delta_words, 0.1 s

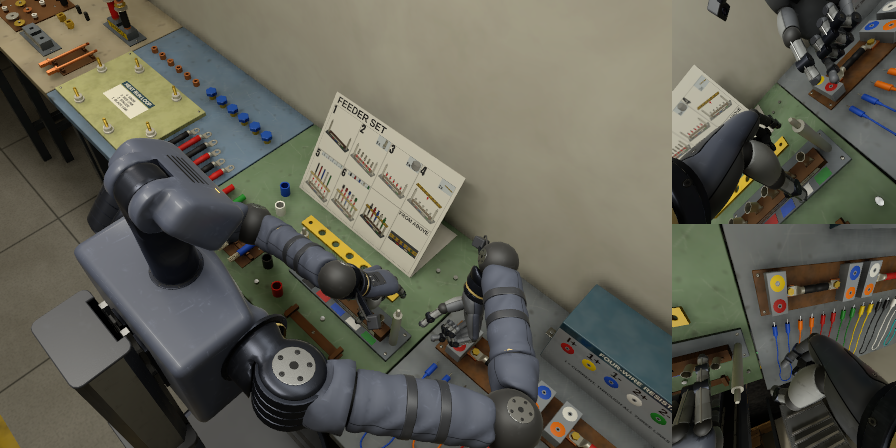R 199 1067 525, -83 53 -15, 55 78 -30, 19, tips 15 23 124, 15 70 125, 7 43 74, -10 40 66, -21 39 60. L 102 1108 601, 1 100 2, -86 2 -52, 71, tips 15 12 123, 15 -105 124, 7 -44 74, -10 -40 66, -21 -40 59. Base. Camera 2027, 0 80 60, 100 0 0

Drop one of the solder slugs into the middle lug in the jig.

R right 0 open 1t500500500i500501500m500500499r500500500l500500500 L left 3 away 1 cw 2 tipleft 1 close 6t500495501i500511501m500500500r500500500l500500499 B500500500
